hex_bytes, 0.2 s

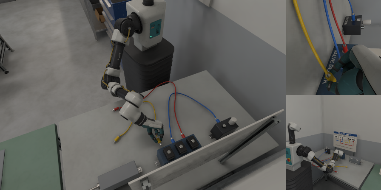R 56 789 313, 24 74 -62, 94 -1 35, 4, tips 12 33 124, 16 59 125, 7 45 63, -10 43 56, -22 42 51. Base. Camera 1700, -2 80 61, 100 3 0

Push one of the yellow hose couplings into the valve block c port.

80F805805800800800FFF800800800800800800800800800800800800800800800800800800
